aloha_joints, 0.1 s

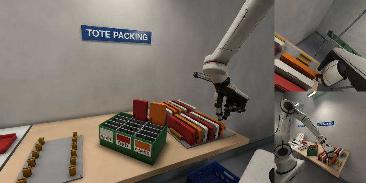R joints 34 9 132 -71 51 106, 353 -349 112, 0 -1 -100, -33 -95 1, 3, tips 21 49 177, 22 84 178, 9 62 106, -14 57 94, -30 56 85. Torso joints 542. Base. Camera 146 399 395, 74 -62 -24, -64 -77 2
[0.595, 0.163, 2.305, -1.240, 0.897, 1.854, 0.02, 0.021, 0.049, 0.177, 0.022, 0.084, 0.178, 0.009, 0.062, 0.106, -0.014, 0.057, 0.094, -0.030, 0.056, 0.085, 0.542, 0.000, 0.000, 0.000]

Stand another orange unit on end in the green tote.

[0.597, 0.171, 2.306, -1.246, 0.889, 1.866, 0.03, 0.021, 0.047, 0.177, 0.022, 0.086, 0.178, 0.009, 0.062, 0.106, -0.014, 0.057, 0.094, -0.029, 0.056, 0.084, 0.542, 0.000, 0.000, 0.000]
